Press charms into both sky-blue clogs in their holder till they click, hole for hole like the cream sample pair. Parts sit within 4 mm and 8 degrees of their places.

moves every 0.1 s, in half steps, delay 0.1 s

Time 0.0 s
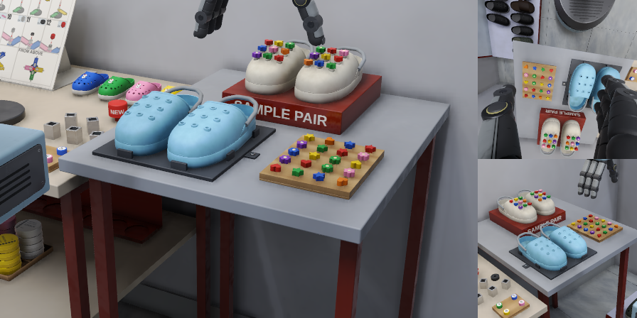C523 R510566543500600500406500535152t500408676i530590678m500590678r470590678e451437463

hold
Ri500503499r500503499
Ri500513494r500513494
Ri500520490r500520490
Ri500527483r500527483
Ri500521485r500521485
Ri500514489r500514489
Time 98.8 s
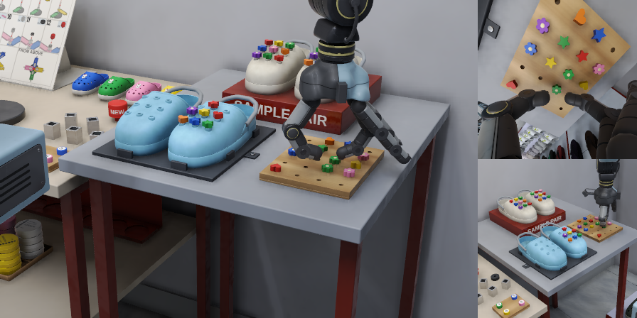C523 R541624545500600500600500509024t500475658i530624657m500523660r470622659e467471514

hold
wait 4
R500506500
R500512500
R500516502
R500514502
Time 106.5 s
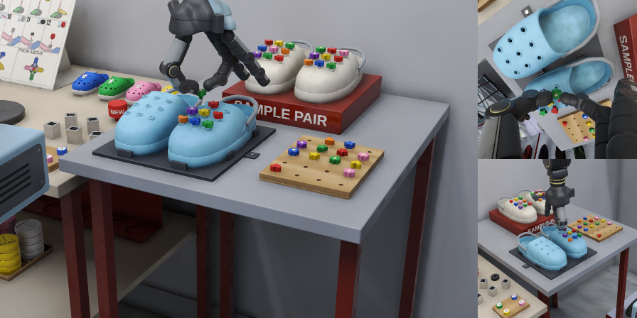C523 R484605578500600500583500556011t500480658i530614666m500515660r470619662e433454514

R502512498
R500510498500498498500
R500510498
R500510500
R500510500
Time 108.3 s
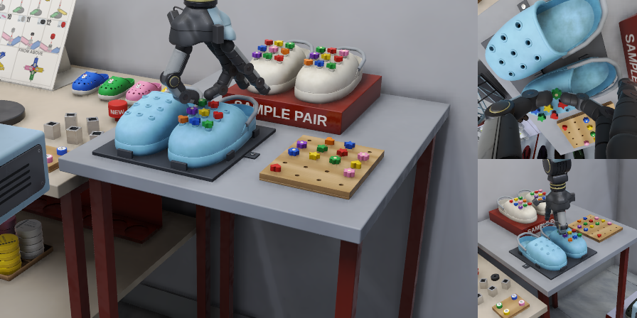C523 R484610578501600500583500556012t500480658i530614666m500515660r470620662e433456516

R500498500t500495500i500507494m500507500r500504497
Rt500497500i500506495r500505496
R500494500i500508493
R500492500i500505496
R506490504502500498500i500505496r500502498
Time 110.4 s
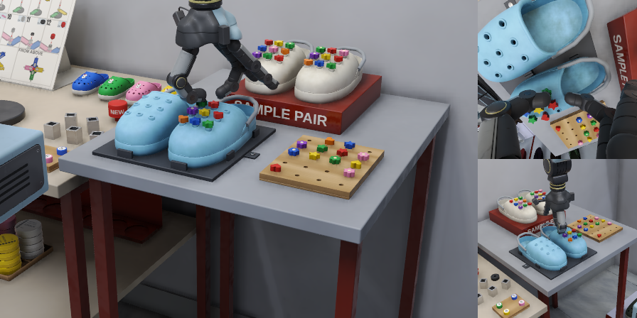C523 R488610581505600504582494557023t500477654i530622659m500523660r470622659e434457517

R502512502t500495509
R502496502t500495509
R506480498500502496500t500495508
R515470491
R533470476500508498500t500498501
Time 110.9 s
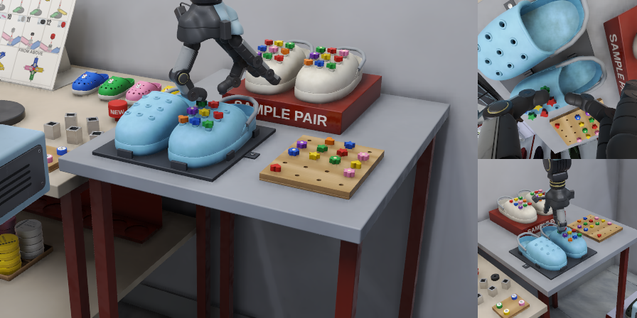C523 R489607581506600503583494556026t500473662i530622659m500523660r470622659e433456516

R560484459500516500500t500502496
R583502445500528502500t500503495
R600516436500538504500
R608526428500546504500
R611534426498548504500
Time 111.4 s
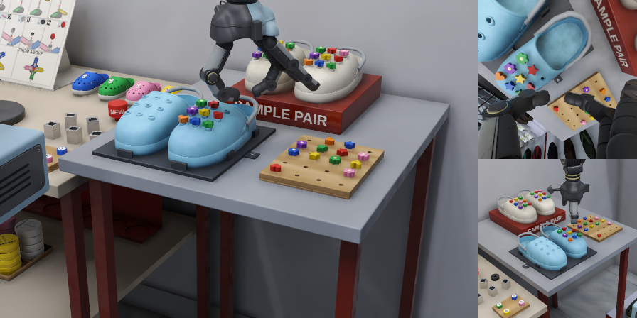C523 R507606569505600502593495537024t500475659i530622659m500523660r470622659e439455513

R608536428498550504500
R608536430500548504500
R602538432500544504500
R592536439500538502500
R575532450500530500500
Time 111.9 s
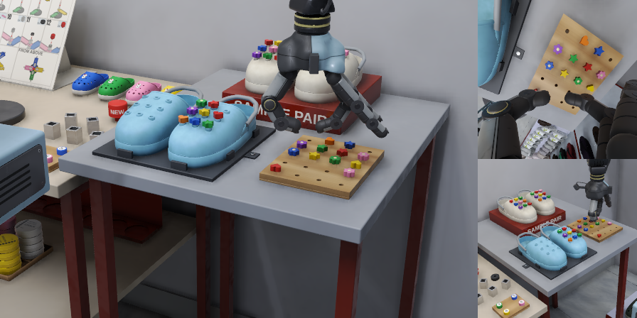C523 R534615551501600500600499497024t500475658i530622659m500523660r470622659e457465515

R561528457502522500500
R550522465502514500500
R540520472500508500500e528522504
R527516484500504500500
R517516489
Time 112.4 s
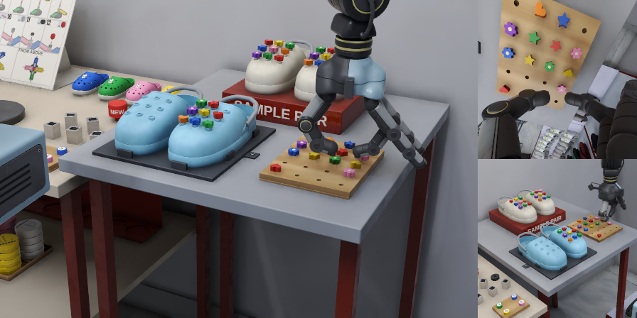C523 R548621542500600500598500482024t500475658i530622659m500523660r470622659e468472514

R510512493
R506508496
R500506500
R500504500
hold
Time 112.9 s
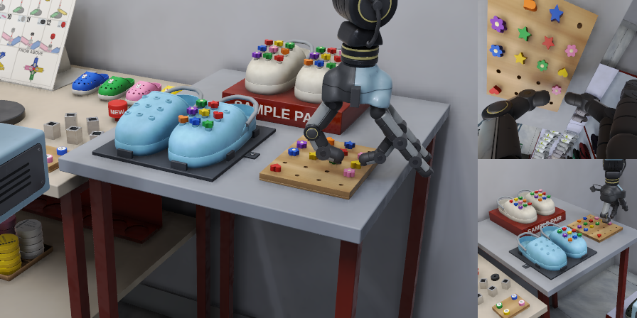C523 R550624541500600500598500481024t500475658i530622659m500523660r470622659e471474515

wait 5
R500504500
R500510500
R500516500
R500516500
R500512500
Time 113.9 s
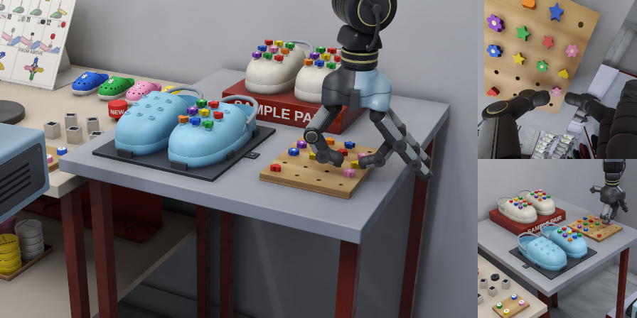C523 R550626541500600500598500481024t500475658i530622659m500523660r470622659e471475515

R500508500
hold
R500502500
hold
hold
Rt500503500i500503498m500496500r500502498
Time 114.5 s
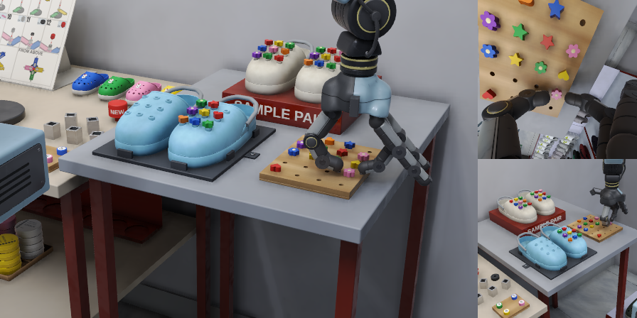C523 R550628541500600500598500481024t500475658i530622659m500523660r470622659e472476516

Rt500504500m500495500
Rm500495500
Rt500504500m500495500r500503497
Rt500504500m500495500
Rm500495500
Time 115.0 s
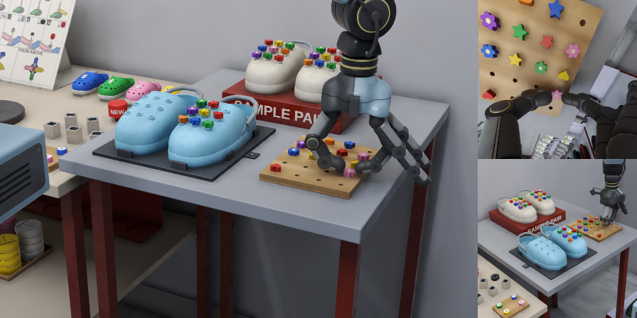C523 R550628541500600500598500481014t500479659i530624657m500516660r470621660e472476516

Rt500504499m500495499
Rt500501498i500499501m500497498
Rt500502497i500494505m500496497r500500499
Ri500493506r500497502
Rt500503498i500492506m500495498r500496503
Ri500492506r500499501
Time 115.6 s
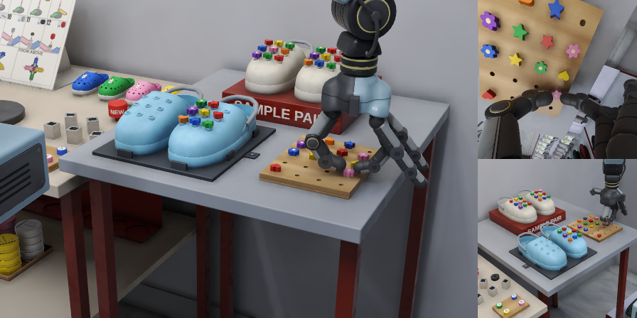C523 R550628541500600500598500481011t500480658i530619662m500515660r470615665e472476516

Ri500492506r500501499
Ri500493505
Ri500493505
Ri500503498
Ri500503498r500503497
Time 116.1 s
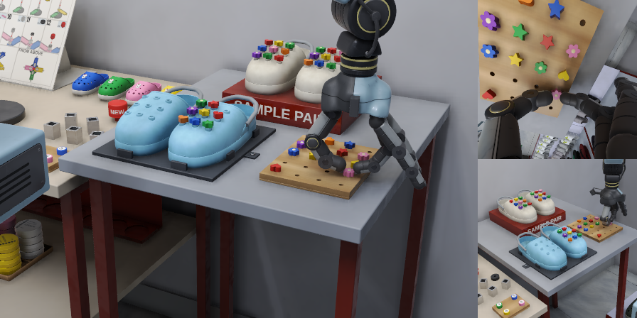C523 R550628541500600500598500481011t500480658i530608669m500514661r470614665e472476516

hold
Ri500503498r500503497
Ri500503498r500503497
Ri500503498r500503497
Ri500503498r500503498
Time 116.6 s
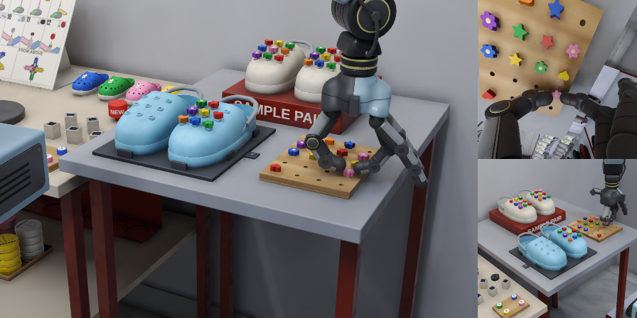C523 R550628541500600500598500481011t500480658i530614666m500514661r470618662e472476516

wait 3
R500498500
R500494500
R500488500
R496482500
R486476507
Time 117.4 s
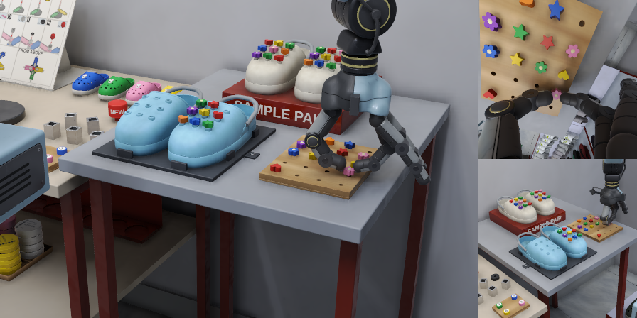C523 R550627541500600500598500481011t500480658i530617664m500514661r470620660e472476515

R469472518500494500500
R448468531498484500500
R429464542498474500500
R411456553500462500500
R398454560500452500500
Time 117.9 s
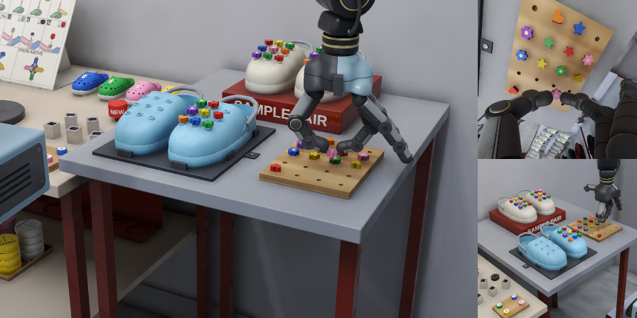C523 R540620546500600500600500491011t500480658i530617664m500514661r470621660e464469515

R392452564500444500500
R392454564498444500500
R398458560498448502500
R407462555498454502500
R421472547500464502500
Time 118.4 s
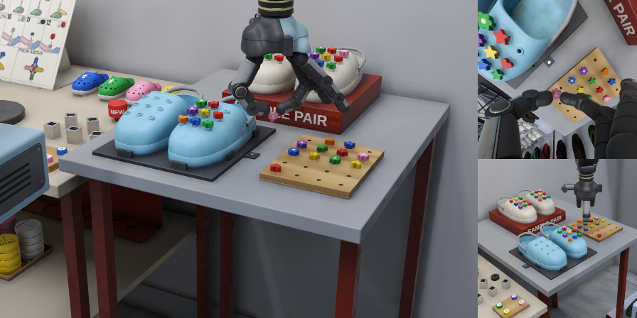C523 R514608562501600500594499535011t500480658i530617664m500514661r470620660e447458512

R436478538500474502500
R450488529500484502500
R461494524500490502500
R471502516500494500500
R481506511
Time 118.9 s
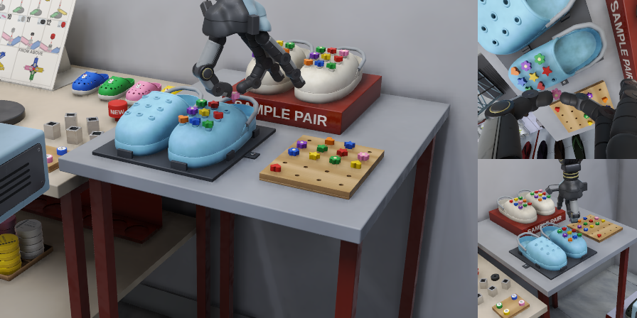C523 R499603571500600500584500555011t500480658i530617664m500514661r470620660e440454511

R490508505
R496506504
hold
R500502500
hold
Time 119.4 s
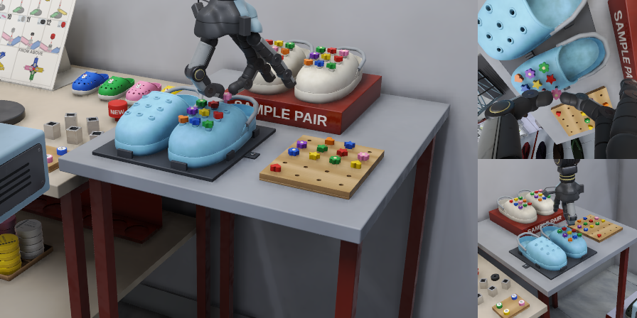C523 R496605573501600500583500556011t500480658i530617664m500514661r470620660e439454512

hold
hold
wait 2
R500504500
R502510500502498498500
R502514500
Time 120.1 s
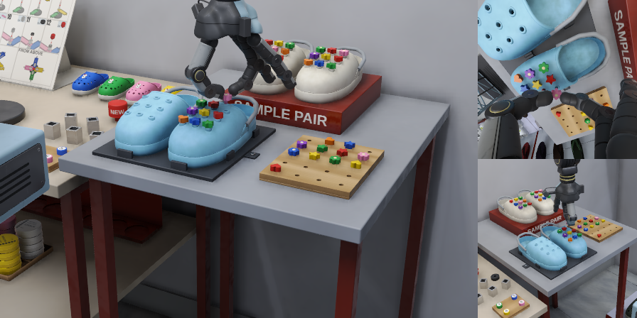C523 R496605573501600500583500556011t500480658i530617664m500515661r470620660e439455512

R500512500
R500510502
R500510502
R500508500
R500508498
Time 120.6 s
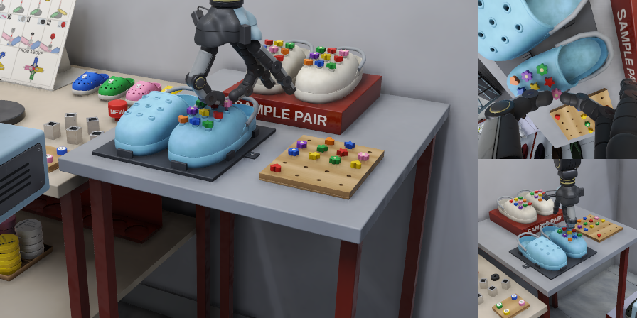C523 R496608573501600501583499556011t500480658i530617664m500515661r470620660e440456514

R498508498
R498508500
hold
R500502500i500502498r500503498
hold
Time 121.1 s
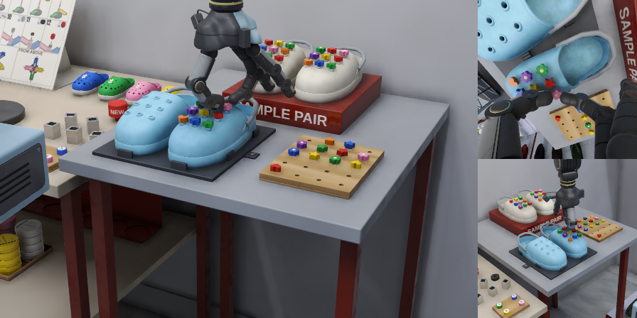C523 R496610573501600501583498556011t500480658i530617664m500515661r470621660e440456514

Ri500503498r500503497
Rt500502499i500503497m500497499r500501499
Rt500501499i500501500m500498499
R500500500t500501500i500498501m500499500r500500501
Rt500499500m500501500
R500498500
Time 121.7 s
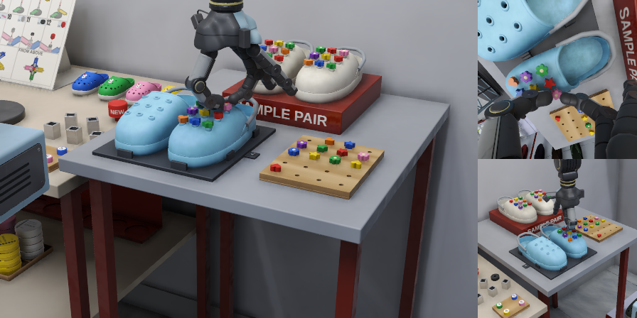C523 R496610573501600501583498556011t500480658i530619661m500515660r470625657e440456514

Rt500498500m500502500
Rt500498500m500503500
Rt500495500i500504497m500506500r500502498
R500498500i500505496m500506500
R500496500t500498500i500505496
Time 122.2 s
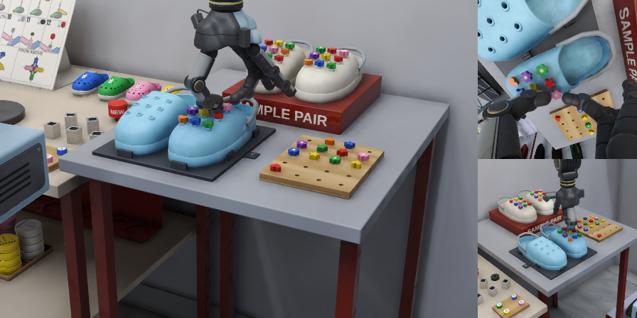C523 R496610573501600501583498556020t500476658i530619661m500519660r470622659e440456514

R500494500i500504497r500503497
R502492502
R508490504502500498500r500504496
R516492509504500496500
R519496511504500494500
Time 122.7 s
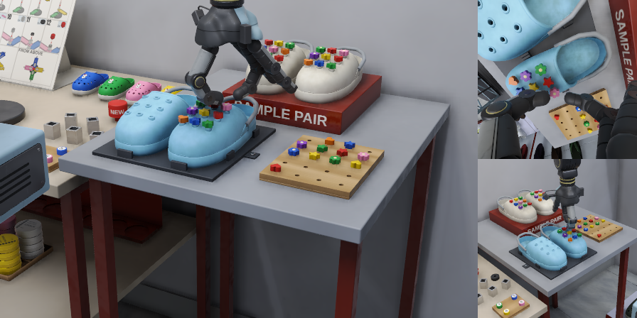C523 R497608573502600502583497556024t500475658i530625657m500522661r470622660e440456514

R517502513502500494500
R511506511502500494500r500503497
R506510504
R502514500
R502516500
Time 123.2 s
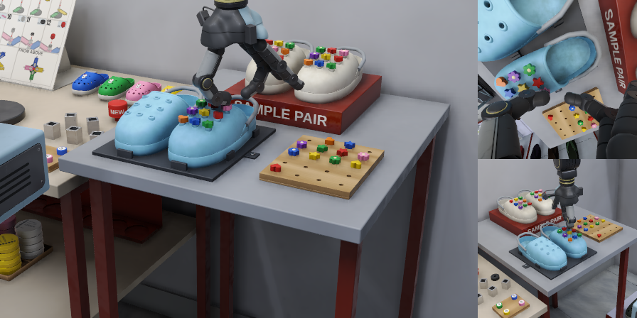C523 R500609576506600504582493556024t500475658i530625657m500522661r470621660e440457515

R502520500r500503497
R502524500
R502526500
R502526500t500498504r500503497
Rt500497506
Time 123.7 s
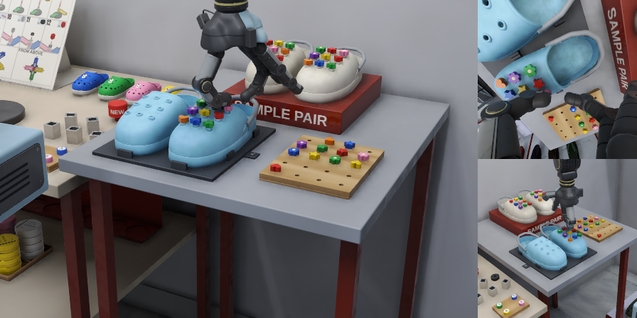C523 R500610575505600503582494556022t500477654i530625657m500522661r470620661e441458515

Rr500503497
R504522502t500496508r500503497
Rt500495508r500503497
R504520502t500495509r500503497
R504504502t500494509
R506488500t500494509
R516482495502502498500t500494508
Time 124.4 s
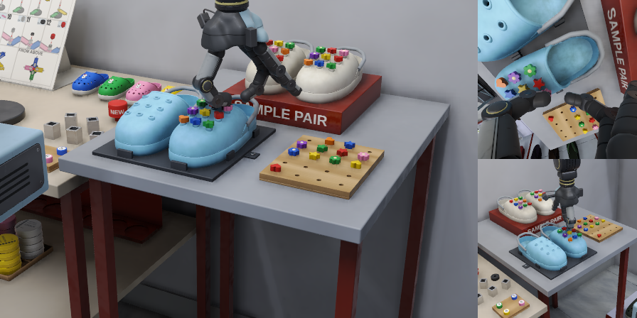C523 R500609576505600503583494556022t500477657i530625657m500522661r470616664e441457515

R533480490500508498500r500506495
R563492484500518500500t500499501
R589512479500526502500t500503495
R614532471498538504500t500504494r500505496
R624540469498546506500r500505496
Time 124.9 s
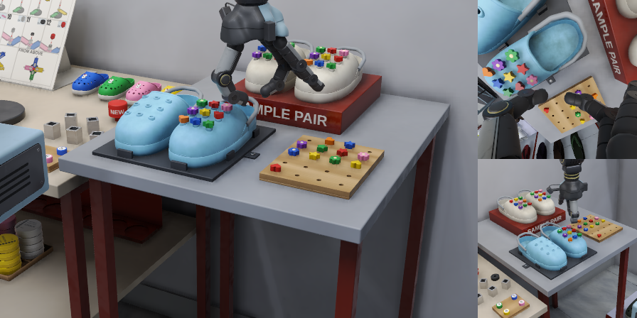C523 R512607573505600503588494547027t500472663i530625657m500522661r470618663e445459515

R616542471498546506500r500505496e568564530
R606542472500540504500r500504496e563562524
R588538477502532502500
R571532482502524502500r500503497
R555526487500516500500
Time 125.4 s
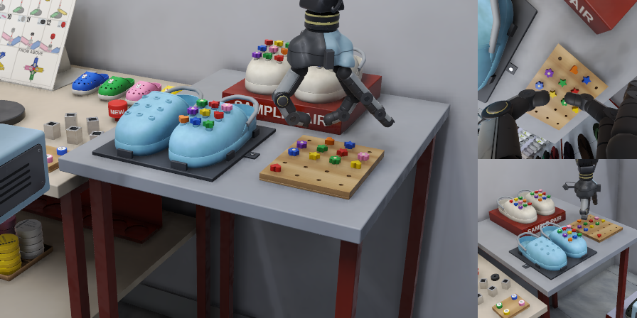C523 R539617566501600500599499513024t500475658i530625657m500522661r470622660e462474521

R541524490500510500500r500505496
R526520494
R516516493r500502498
R508510498
R502510500
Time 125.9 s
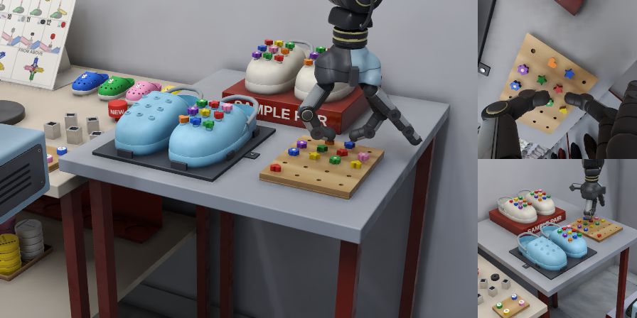C523 R549623563500600500600500505024t500475658i530625657m500522661r470625657e469481522

hold
hold
hold
hold
hold
hold
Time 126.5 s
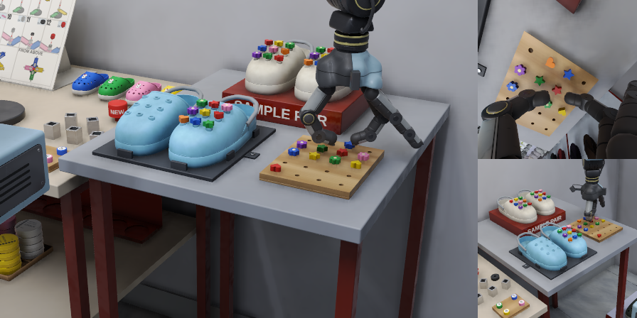C523 R549624563500600500600500505024t500475658i530625657m500522661r470625657e470481522

hold
R500506500
R500510500
R500516500
R500514502
R500512500
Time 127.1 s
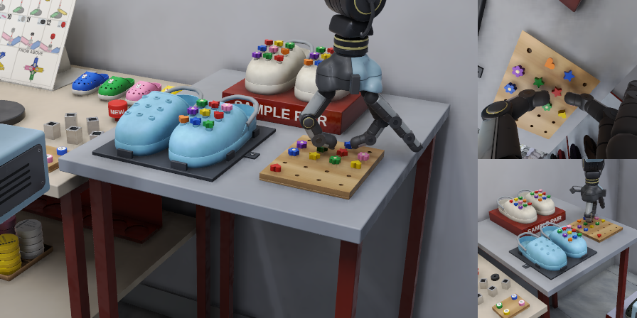C523 R549626563500600500600500505024t500475658i530625657m500522661r470625657e470482522

R500508500
R500506498
R500504500
hold
hold
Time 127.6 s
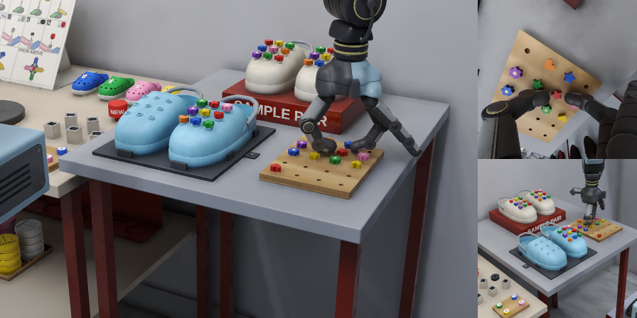C523 R549628563500600500600500505024t500475658i530625657m500522661r470625657e471484523

hold
Rt500504500m500496500
Rt500505500m500494500
hold
Rt500504500m500494500
Rt500504500m500494500
Rt500499499m500499499
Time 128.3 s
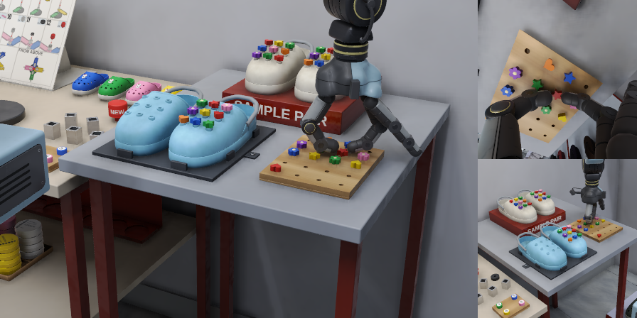C523 R549628563500600500600500505013t500480658i530625657m500516661r470625657e471484523

Rt500500498i500499501m500497497r500497502
Rt500501498i500495504m500496497r500493506
Rt500503499i500493506r500493506
Ri500493506r500492506
Rt500503499i500492506r500492506
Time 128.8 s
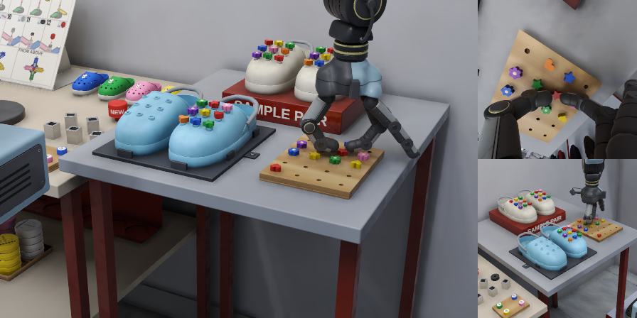C523 R549628563500600500600500505012t500479658i530620661m500515660r470619661e471484523

Ri500495504r500492506
Rm500496499r500492505
Ri500501499r500503498
Rr500503498
hold
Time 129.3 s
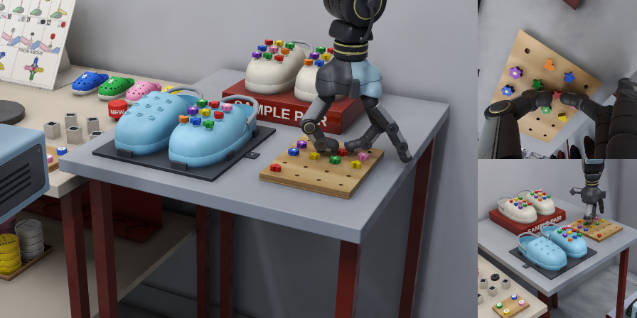C523 R549628563500600500600500505012t500480658i530614666m500515660r470609669e471484523

Ri500503497r500503498
Ri500503497
Ri500503497r500503498
Ri500503497r500503497
hold
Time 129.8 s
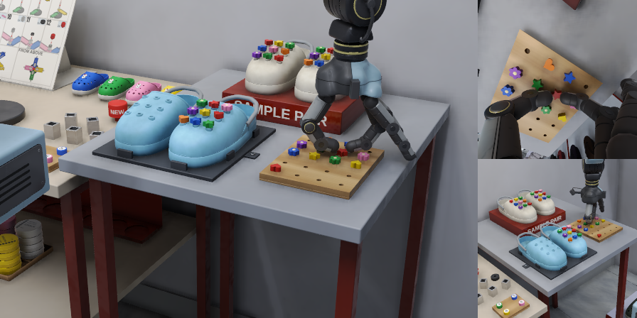C523 R549628563500600500600500505012t500480658i530617663m500515660r470615665e471484523

hold
hold
R500498500
R500494500
R500488500
R498480500
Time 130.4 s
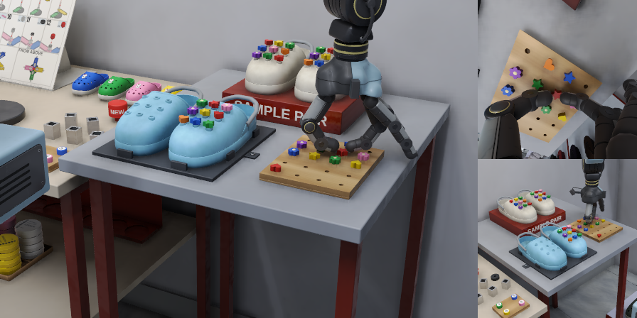C523 R549628563500600500600500505012t500480658i530619661m500515660r470617663e471484523

R490470501500502500500
R476458503500506500500
R448452505500516500500
R422450505500528500500
R397450508500544500500
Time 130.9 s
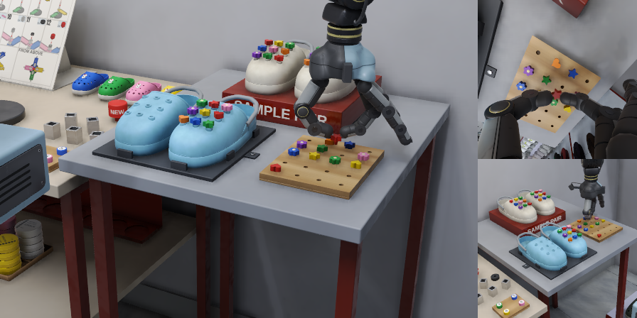C523 R545620564500600500600500500012t500480658i530619661m500515660r470617662e465477521

R381448511498556500500
R373452511498566500500
R373456511498570500500
R379460509500570502500
R383464511500568502500
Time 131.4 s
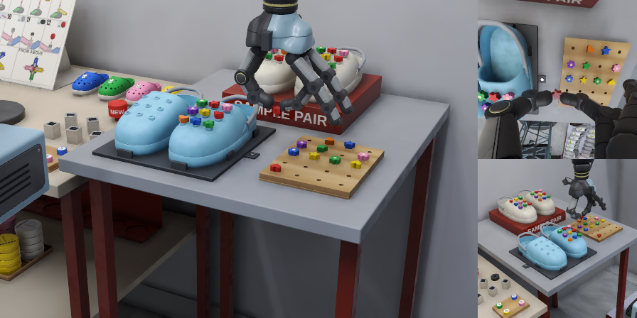C523 R516608566501600500588499453012t500480658i530619661m500515660r470617662e440463522

R385468509500566502500
R385472509498564502500
R385476509498562502500e396480492
R383482511498558500500
R385490511500552500500
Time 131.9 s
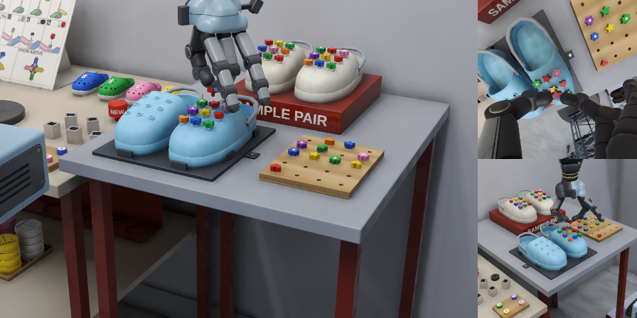C523 R487600568500600500548500412012t500480658i530619661m500515660r470617662e414455519

R399500508500542500500
R424514506500530502500
R448526505498516502500
R466532504500508502500
R484530501
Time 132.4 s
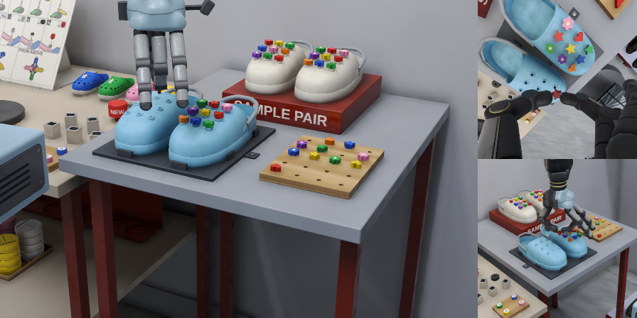C523 R464601570501600500517500401012t500480658i530619661m500515660r470617662e397453517

R494524500
R500516500
R500510500
hold
hold
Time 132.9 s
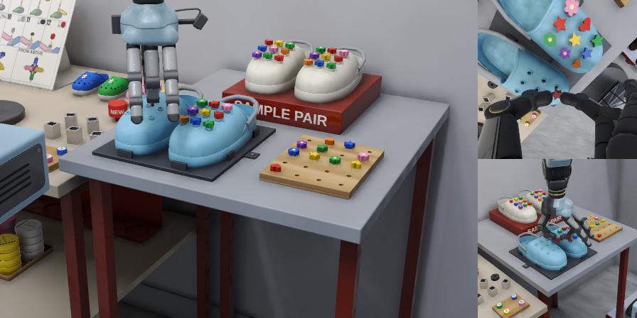C523 R462606570500600500516500401012t500480658i530619661m500515660r470617662e397456520

R500500500
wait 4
R498510500
R496520502500498500500
R498522502
R500514502
R500510500
